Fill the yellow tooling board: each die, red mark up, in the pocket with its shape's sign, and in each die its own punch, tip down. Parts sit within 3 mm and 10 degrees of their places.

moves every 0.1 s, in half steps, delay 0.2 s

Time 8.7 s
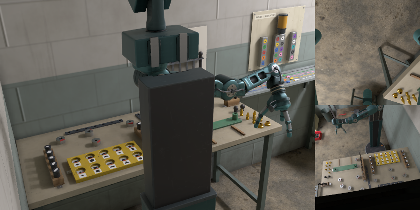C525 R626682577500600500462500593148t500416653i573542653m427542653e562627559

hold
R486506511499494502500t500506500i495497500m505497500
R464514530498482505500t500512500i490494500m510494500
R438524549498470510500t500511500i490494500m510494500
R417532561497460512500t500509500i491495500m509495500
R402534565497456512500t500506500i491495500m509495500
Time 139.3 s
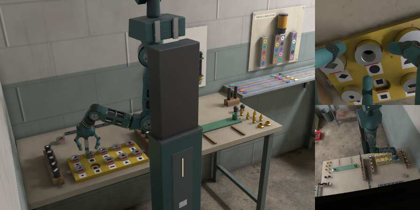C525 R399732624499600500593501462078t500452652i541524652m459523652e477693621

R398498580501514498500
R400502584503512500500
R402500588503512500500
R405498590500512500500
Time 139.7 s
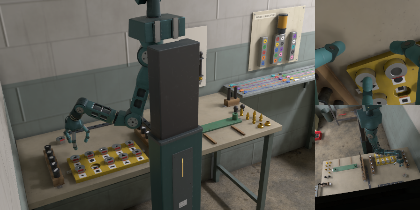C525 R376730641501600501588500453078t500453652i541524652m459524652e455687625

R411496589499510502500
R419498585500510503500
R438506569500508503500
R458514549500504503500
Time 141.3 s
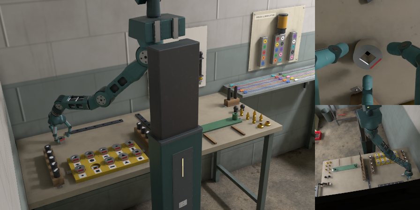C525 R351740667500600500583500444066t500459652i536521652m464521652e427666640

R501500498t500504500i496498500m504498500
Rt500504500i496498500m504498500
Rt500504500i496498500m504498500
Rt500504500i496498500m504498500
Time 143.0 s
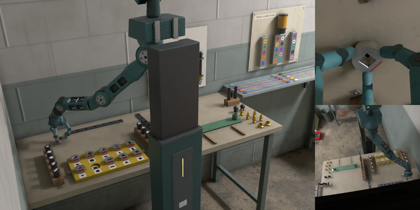C525 R352741667500600500583500444043t500470652i526515652m475514652e427666639

R504474491
R513466478501504498500
R529462452502508497500
R546466427501512496500
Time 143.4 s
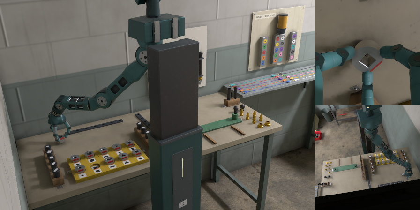C525 R354736664501600501582500442043t500470652i526515652m475514652e430669638

R559474412501514496500
R566478405502514497500
R569480404501514498500
R572482407501516498500
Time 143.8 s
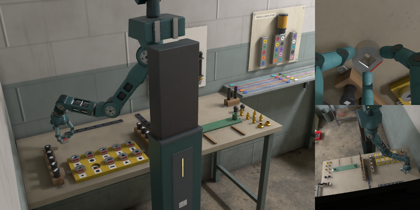C525 R367730645503600502575499434043t500470652i526515652m475514652e442680627

R577482407501516498500
R577484410500514500500
R581488412500512500500
R584496415499512502500
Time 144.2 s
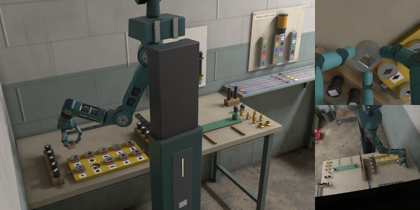C525 R381727627502600502568500427043t500470652i526515652m475514652e455687619

R586502416499512502500
R588508420497510500500
R585516427497508500500
R575524438498506499500
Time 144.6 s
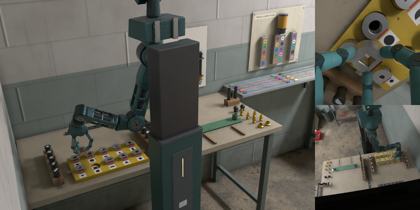C525 R400727609500600501562501422043t500470652i526515652m475514652e469691615

R556530454498504499500
R537528472
R518516488498502499500
R505504496i469483483m529484483
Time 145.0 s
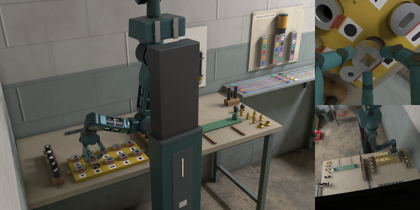C525 R412733599500600500559500420043t500470652i526515652m475514652e478693616

hold
hold
R500502500
R501506498502500501500
R501510498
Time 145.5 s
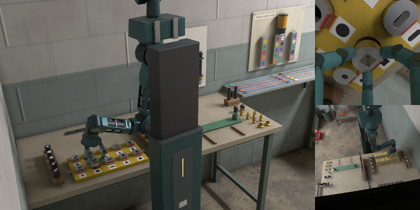C525 R413734598500600500559500419043t500470652i526515652m475514652e478693616

R500512500
R500514500
R500514500
R498512499i468483483m529485484
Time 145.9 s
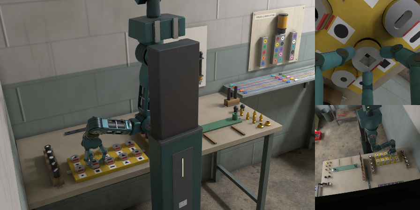C525 R413736598500600501559501419043t500470652i526515652m475514651e479693617

Ri469483483m529485485
Ri469483483m529485485
Ri468483483m529485484
R498498499t500519492i475487488m523488489
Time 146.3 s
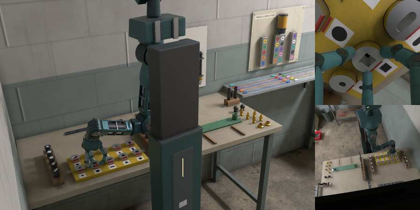C525 R413739598500600501559500419043t500470652i527515652m475514651e479693617

R498502499t500507498i491495497m508496497
R498504499t500499500i501500500m499500500
Rt500499500
Rt500498500i501501500m499501500
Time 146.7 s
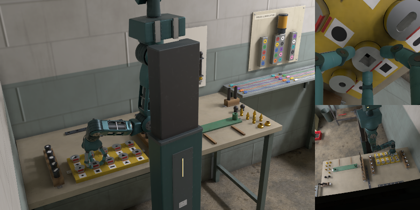C525 R413739598500600501559501419046t500468652i528516652m474515652e479693617

R500502500m499501500
R500498500t500499500
R502484501
R497468500
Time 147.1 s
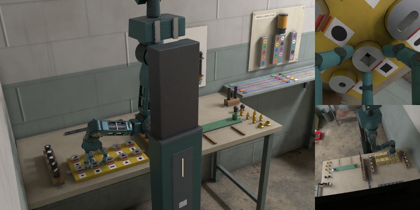C525 R413738598500600500559501419049t500466652i530517652m473516652e479693617

R481460503500496500500m499501500
R458462507501494498500i501500500m497502500
R424468515501490498500t500499500
R396472523500486500500
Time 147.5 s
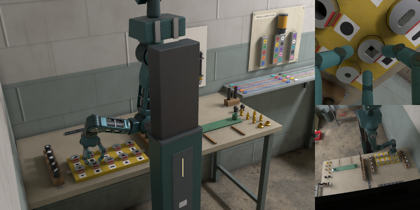C525 R409731599500600501561501421050t500466652i529517652m472516652e475692615

R386474528500484500500
R383476531500482500500
R382474532500482500500
R386474535499480502500
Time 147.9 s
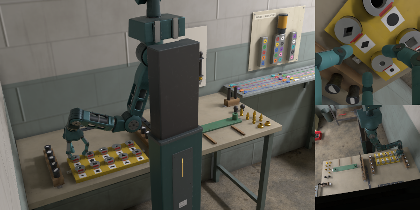C525 R381725605501600501571500430053t500465652i530517652m470517652e456687611

R389480537499480502500
R397488536499480502500
R419500529500484503500
R445512520499488504500
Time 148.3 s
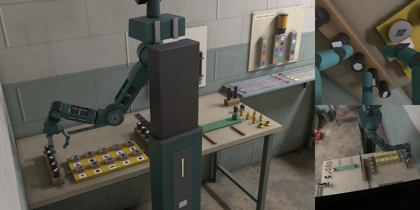C525 R358721613501600500581499441053t500465652i530517652m470517652e437677613

R473512511
R493504503
hold
hold
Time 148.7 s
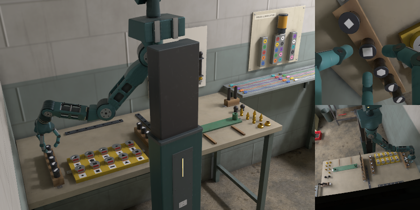C525 R353723615500600500583500444053t500465652i530517652m470517652e432673614

R500514500t500502500i498499500m501499500
R500528500t500504500i496498500m503498500
R500536500
R500536500t500504500i496498500m503498500
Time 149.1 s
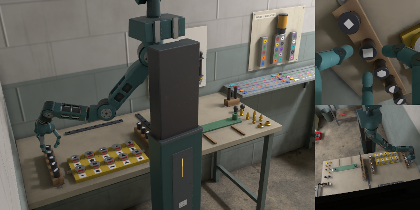C525 R353727615500600500583500444048t500468652i528516652m472516652e432673614

R500532500t500504500i496498500m503498500
R500524500i496498500m503498500
R500512500t500504500i496498500m503498500
Rt500504500i496498500m503498500
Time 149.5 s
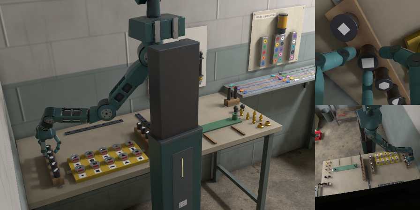C525 R353733615500600500583500444040t500472652i524514652m475515652e432673614

Ri496498500m503498500
Rt500504500i496498500m503498500
Rt500504500i496498500m503498500
R500500500i501500500m503498500
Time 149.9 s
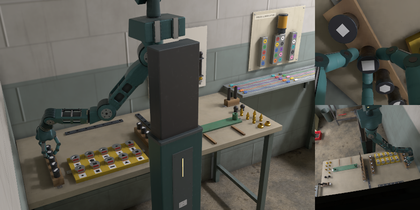C525 R353733615500600500583500444032t500476652i520512652m478513652e433673614

Rt500499501m503498501
Rm503498501
Rt500499500m504498500
Rm502499500
Rt500511495i487493494m513493493
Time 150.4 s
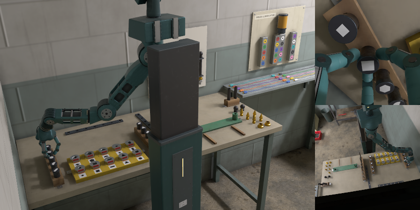C525 R353733615500600500583500444029t500477653i521512652m481511653e433673614

Rt500518492i478487488m521488487
Rt500516493i481489490m519489489
Rt500517492i479488488m521488487
R500494500i479488488
